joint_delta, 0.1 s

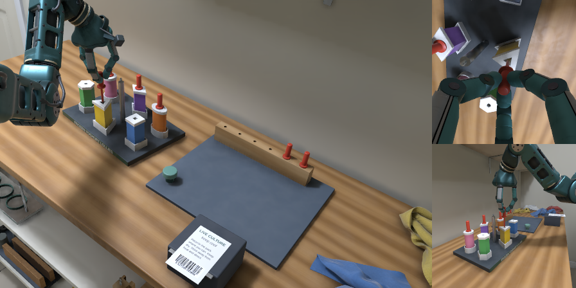R joints -40 45 89 -43 -106 -137, 533 266 191, 9 -5 -99, -89 44 -11, 8, tips 0 -12 152, 11 6 153, -11 6 152. Torso joints 686. Base. Camera -79 -485 711, 68 41 -61, 58 -81 10

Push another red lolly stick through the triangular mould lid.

R501489494504513512492t500511495i486492492m513492492 B500500500
